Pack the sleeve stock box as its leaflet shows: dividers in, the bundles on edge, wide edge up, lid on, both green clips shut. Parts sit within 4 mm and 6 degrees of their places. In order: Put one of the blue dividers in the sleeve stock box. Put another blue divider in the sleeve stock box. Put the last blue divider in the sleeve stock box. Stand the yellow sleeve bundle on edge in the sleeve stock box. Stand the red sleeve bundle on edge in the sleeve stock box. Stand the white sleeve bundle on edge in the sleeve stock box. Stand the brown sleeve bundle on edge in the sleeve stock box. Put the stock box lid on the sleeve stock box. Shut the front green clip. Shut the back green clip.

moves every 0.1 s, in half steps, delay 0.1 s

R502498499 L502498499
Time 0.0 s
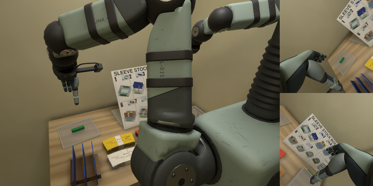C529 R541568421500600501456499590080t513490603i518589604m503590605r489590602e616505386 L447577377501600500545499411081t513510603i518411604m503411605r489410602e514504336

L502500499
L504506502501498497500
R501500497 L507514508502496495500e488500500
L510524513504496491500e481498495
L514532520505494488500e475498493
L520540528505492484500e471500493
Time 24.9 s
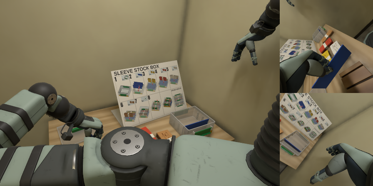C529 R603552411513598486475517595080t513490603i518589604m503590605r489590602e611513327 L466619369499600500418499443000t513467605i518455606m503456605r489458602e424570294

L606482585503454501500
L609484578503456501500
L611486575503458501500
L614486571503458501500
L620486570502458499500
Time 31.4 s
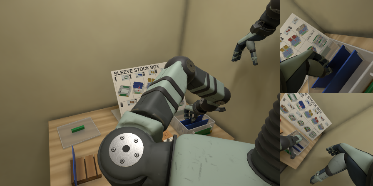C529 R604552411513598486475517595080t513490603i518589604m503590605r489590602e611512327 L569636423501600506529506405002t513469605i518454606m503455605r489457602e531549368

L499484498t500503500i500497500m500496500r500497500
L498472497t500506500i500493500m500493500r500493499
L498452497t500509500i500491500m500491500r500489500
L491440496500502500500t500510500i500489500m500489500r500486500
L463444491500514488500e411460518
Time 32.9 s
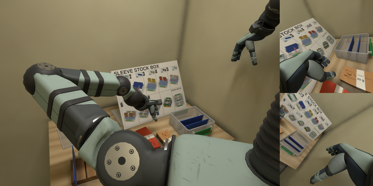C529 R603552411513598486475517595080t513490603i518589604m503590605r489590602e611513327 L516618402544590494477505403028t513481605i518440606m503440605r489440602e434557341

L386500433504536495500e438654363
L389500430504536500500e474636386
L385502427507536505500
L387502426509538511500
L390500424510538513500e501524442
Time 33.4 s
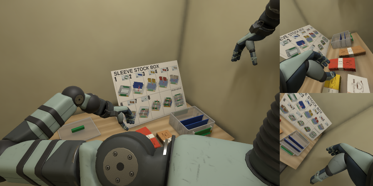C529 R603552411513598486475517595080t513490603i518589604m503590605r489590602e611513327 L487618385541590488447513416028t513481605i518440606m503440605r489440602e426588312

L391500422510540517500e495486443
L395502420512540521500e491456443
L400504421514540524500e491444448
L406504424516540528500e496438449
L416506428516538528500e500434452
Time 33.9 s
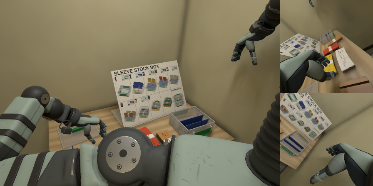C529 R603552411513598486475517595080t513490603i518589604m503590605r489590602e611513327 L460620366521597490420511441028t513481605i518440606m503440605r489440602e425581297

L429510435516536528500e499436457
L442514446514532524500e504446466
L459516461511526519500e502456476
L475518475507520512500e503462489
L488514486504514507500e501472497
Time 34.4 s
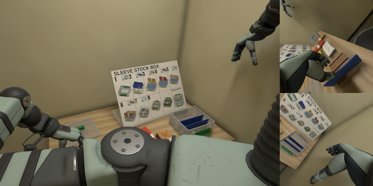C529 R603552411513598486475517595080t513490603i518589604m503590605r489590602e611513327 L446624355502600499407501464028t513481605i518440606m503440605r489440602e426568288

L496510493e500482500
L500504496501502502500
hold
hold
hold
L502498499
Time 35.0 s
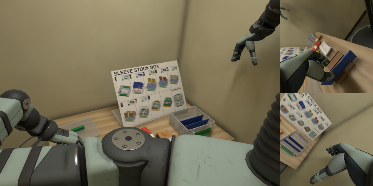C529 R603552411513598486475517595080t513490603i518589604m503590605r489590602e611513327 L445625354500600500406500467028t513481605i518440606m503440605r489440602e426565288

L503498498
L506498499
hold
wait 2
L503510498500498500500t500496500i500504500m500503500r500502500
L505522497500494500500t500494500i500506500m500505500r500505500e502496495
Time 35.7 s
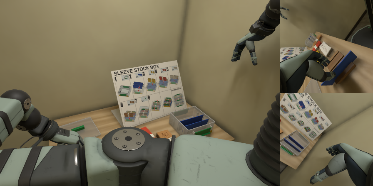C529 R603552411513598486475517595080t513490603i518589604m503590605r489590602e611513327 L446625354500600500406500467028t513481605i518441606m503440605r489440602e426566287

L503532498t500494500i500506500m500505500e501490497
L501534497t500495500i500507500m500505500r500505500e498494501
L501530497t500495500i500506500m500505500r500505500e498500505
L501520497t500495500i500507500m500505500r500505500
L501510497t500495500i500507500m500506500r500505500
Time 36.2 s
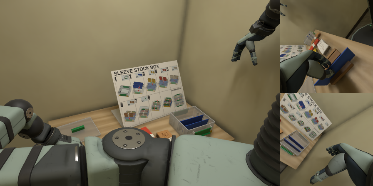C529 R603552411513598486475517595080t513490603i518589604m503590605r489590602e611513327 L446633354501600500406500465013t513474605i518449606m503447606r489446602e426565287

Lt500495500i500507500m500506500r500505500
Lt500494500m500506500r500505500
Lt500494500i500504499m500506500r500505500
Lt500496498i500504498m500501499r500507500
Lt501491496i499506498m500500498r500508500
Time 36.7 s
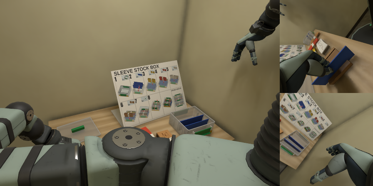C529 R603552411513598486475517595080t513490603i518589604m503590605r489590602e611512327 L446634354500600500406500465000t513469606i518456606m503455606r489454602e426565287

Lt501490495
L502496499t501489496i499507497m500502499r501503499
L503488498r501504498
L502478496
L501460497i499506498r501503499
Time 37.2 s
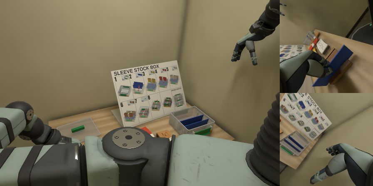C529 R603552411513598486475517595080t513490603i518589604m503590605r489590602e611512327 L446633354500600500406500465000t513469605i518457605m503457604r489458603e426564287

L506444503500496500500
L533444530497480499500
L562454561496462498500
L587468584496456498500
L599476593498456497500
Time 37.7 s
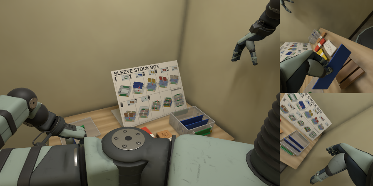C529 R603552411513598486475517595080t513490603i518589604m503590605r489590602e611512327 L452622360501600498412500452000t513468604i517456606m503457604r490460603e426566288

L606482594498458497500
L610484589499460498500
L614486587500460500500
L617484585500460500500
L618484582500462500500
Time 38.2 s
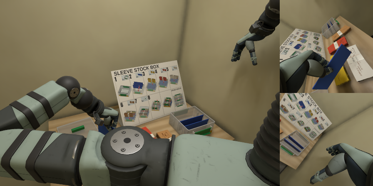C529 R603552411513598486475517595080t513490603i518589604m503590605r489590602e611512327 L479618384503600497435499424000t513468604i517456606m503457604r490460603e424569313

L619486580500462500500t500491497i500508497
L622486578503462501500
L625486574504462502500e607458653
L625484570502462503500e632432635
L624484568503460505500e654414613
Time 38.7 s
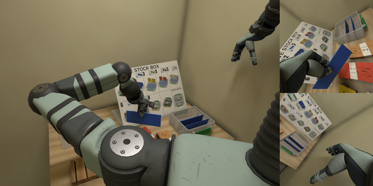C529 R603552411513598486475517595080t513490603i518589604m503590605r489590602e611513327 L514614406502600498467499406000t513468605i518457606m503457604r490460603e449559361

L626486564503460505500e673408586
L628486563504460507500e692408559
L626488560504460507500e706420530
L621492555504462507500e710444505
L609496546504464507500e701474485
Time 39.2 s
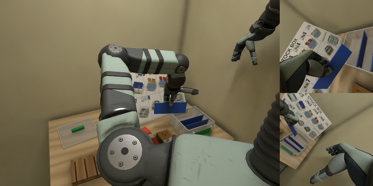C529 R603552411513598486475517595080t513490603i518589604m503590605r489590602e611512327 L546611423497600500502500400000t513468605i518457606m503457604r490460603e498538373

L593500539504466507500e681504471
L570506527503472505500e646524470
L550512515502478503500
L526512506501486502500
L510512501500492500500
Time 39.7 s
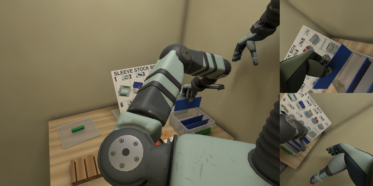C529 R604552411513598486475517595080t513490603i518589604m503590605r489590602e611512327 L564612431491600501526503404000t513468605i518457606m503457604r490460603e528541367

L499506498502496499500
L498504497
hold
hold
hold
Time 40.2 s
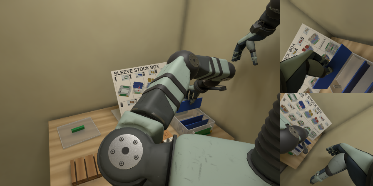C529 R604552411513598486475517595080t513490603i518589604m503590605r489590602e611512327 L566614431491600501530504405000t513468605i518457606m503457604r490460603e532544366

hold
hold
L495498496
L494498497t499491498i499506498r500503498
hold
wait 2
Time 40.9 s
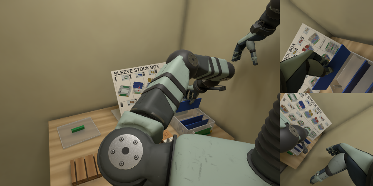C529 R604552411513598486475517595080t513490603i518589604m503590605r489590602e611512327 L565614431491600501530504405000t513468605i518456606m503457604r489461602e531544366

L495504496502504503500
L494508494504506507500
L494514497504504507500
L496516498
L503516501500500500500
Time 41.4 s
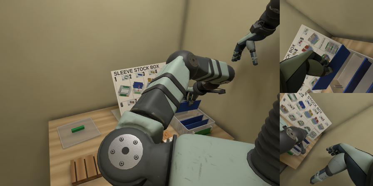C529 R604552411513598486475517595080t513490603i518589604m503590605r489590602e611512327 L565617431488599503527507404000t513468605i518456606m503457604r489461602e532545366

L505512502501500497500
L499514498504500491500
L492516493507500484500t499490496i500507497r501501500
L490510494
L493502495
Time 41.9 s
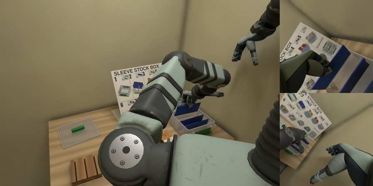C529 R604552411513598486475517595080t513490603i518589604m503590605r489590602e611512327 L565621431495600506528507404000t513468605i518456606m503457604r489460602e529545368

hold
L498498497502500499500
hold
L499498498
hold
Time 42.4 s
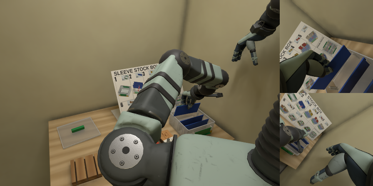C529 R604552411513598486475517595080t513490603i518589604m503590605r489590602e611512327 L564621431495600507528508404000t513468605i519456606m503457604r490460603e527544369

L499500498
hold
hold
L498496497
L498490497
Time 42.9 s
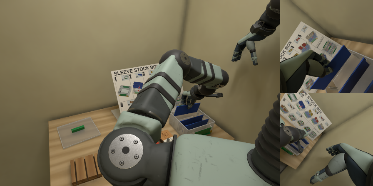C529 R604552411513598486475517595080t513490603i518589604m503590605r489590602e611512327 L564621431495600507528508404000t513468605i519456606m503457604r490460603e527544369

L499482498
L499476498
L499470498
L496468498
L496472498
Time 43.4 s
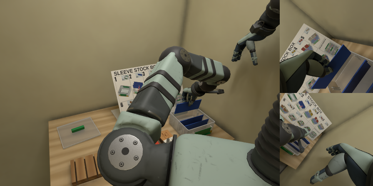C529 R604552411513598486475517595080t513490603i518589604m503590605r489590602e611512327 L565616431496600507528508404000t513468605i519456606m503457604r490460603e526542368

L498478497
L499488498
L499492498
hold
hold
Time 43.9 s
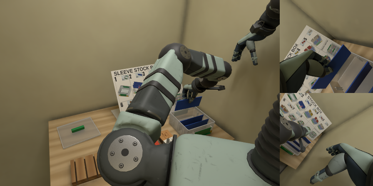C529 R604552411513598486475517595080t513490603i518589604m503590605r489590602e611512327 L564612431495600507528508404000t513468605i519456606m503457604r490460603e526539367

hold
L500510500490500499500
L501522502483500498500
L500528500
L500522500
L504516500
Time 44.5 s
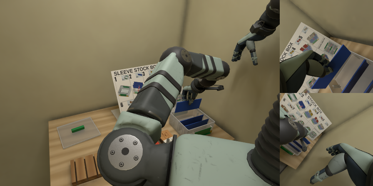C529 R604552411513598486475517595080t513490603i518589604m503590605r489590602e611512327 L565616431496600499528501404000t513468605i519456606m503457604r490460603e527542368

L507512501501500497500
L501514497504500491500
L491516496507500484500
L488510495506500487500
L493502495
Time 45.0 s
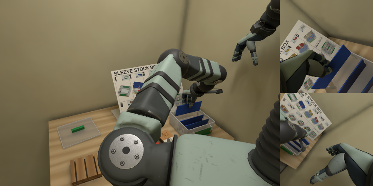C529 R604552411513598486475517595080t513490603i518589604m503590605r489590602e611512327 L565620431502600502528501404000t513468605i519456606m503457604r490460603e524544370

hold
L500498496
hold
hold
hold
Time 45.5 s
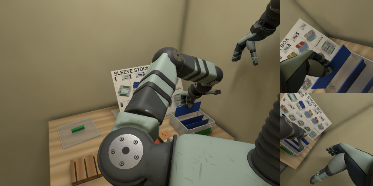C529 R604552411513598486475517595080t513490603i518589604m503590605r489590602e611512327 L565621431504600503528502404000t513468605i519456606m503457604r490460603e522543370

L499504498
L501510497498500501500
L501520497
L499530498
L497542499
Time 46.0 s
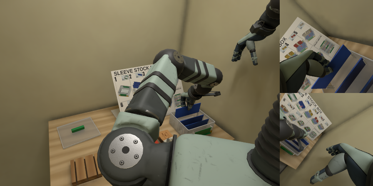C529 R604552411513598486475517595080t513490603i518589604m503590605r489590602e611512327 L565624431504600502528501404000t513468605i519456606m503457604r490460603e523545371

L497548499
L498546497
L498534497
L498520497
L499512498t500491497i499507498m501501499r500503498
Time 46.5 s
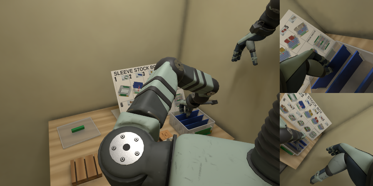C529 R604552411513598486475517595080t513490603i518589604m503590605r489590602e611512327 L565635431504600502528501404000t513468605i519456606m503457604r490460603e524552372

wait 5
Lt500495499i499503499r501501499
Lt500499500i500499500r501500500
Lt500501500m500499500r500499500
hold
Lt500501499i500499500m500498500r499499500
L499496498i500498500m500497500r500498500
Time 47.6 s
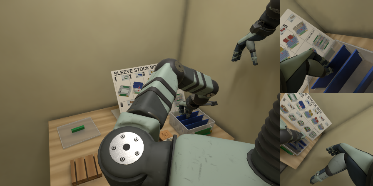C529 R604552411513598486475517595080t513490603i518589604m503590605r489590602e611512327 L565636431504600502528501404001t513470605i518456606m504457604r489459602e524552372

L499486498t500505499i500494500m500493500r500495500
L499472498t499508500i500490498m500490500r500489500
L498452497t499510500i500485497m500484501r500487500
L495438496500506500500t499511500i500484497m500485501r500486500
L489440497502528499500t500511500i500486500m500487501r501486500
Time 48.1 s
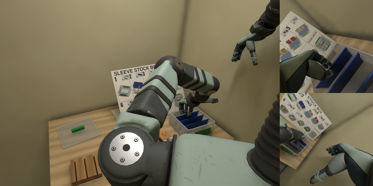C529 R604552411513598486475517595080t513490603i518589604m503590605r489590602e611512327 L565631431504600502528501404016t513477604i518449605m504447604r489449602e524549372

L479454496502552499500t500511500i500489501m500489501e410458507
L467472491501568497500t500511500i500490501m500490501r501489500
L459484489500570496500t500512500i500490500m500489500r500488500
L455494486500570496500t500512500i500489500m500489500r500487500
L454498484498570497500t500512500i499489500m500488500r500487500
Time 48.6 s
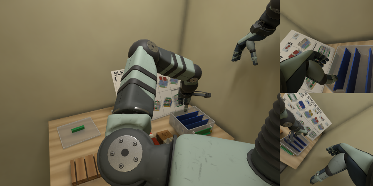C529 R603552411513598486475517595080t513490603i518589604m503590605r489590602e611512327 L558620430506600500478502402055t512495604i518428605m504426605r490428603e495538372

L452500481499572498500t500511499i499489500m500488500r500488499
L449502479501570497500t500510499i500489499m500489500r500489499
L443504477501570497500r500493500
L441506476499570498500r500495500
L440506472499570498500
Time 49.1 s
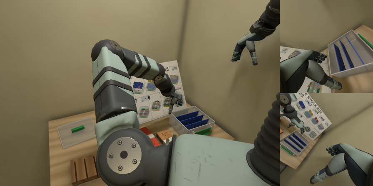C529 R603552411513598486475517595080t513490603i518589604m503590605r489590602e611512327 L545621425508600496425503434081t512510603i518411604m504411605r490411602e474540369

L439506470502570499500
L437506467502568499500
L434506464502568499500e481510495
L433506462503568501500e489506497
L431506459503568501500
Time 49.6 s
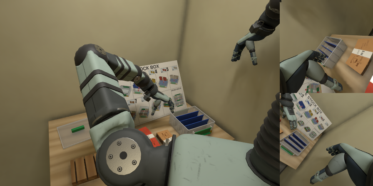C529 R603552411513598486475517595080t513490603i518589604m503590605r489590602e611512327 L528623417506600493401505490081t512511603i518411604m504410605r490410602e466542367

L427508456503568501500
L426508455503566501500
L426508450505566502500
L425510448505566502500
L424512447505564502500
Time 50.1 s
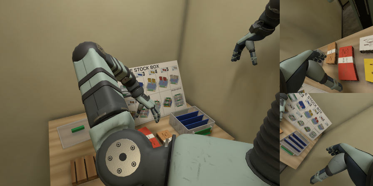C529 R603552411513598486475517595080t513490603i518589604m503590605r489590602e611512327 L508625406502600494413505548081t512511603i518411604m504410605r490410602e468538365

L427516449505560502500
L438518455507556501500
L449522462505550502500
L466522473504538502500
L480522481503528501500
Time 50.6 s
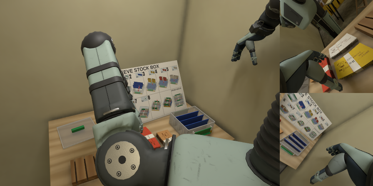C529 R603552411513598486475517595080t513490603i518589604m503590605r489590602e611512327 L491630395501600499446501584081t512511603i518411604m504410605r490410602e477533366

L492518491501518502500
L497512495501510502500
hold
hold
L502498496500500500500
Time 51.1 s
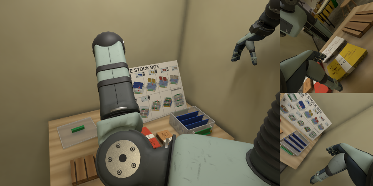C529 R603552411513598486475517595080t513490603i518589604m503590605r489590602e611512327 L489633394500600500456500590081t512511603i518411604m504410605r490410602e480533368

hold
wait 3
L503498498
hold
L503498498
hold
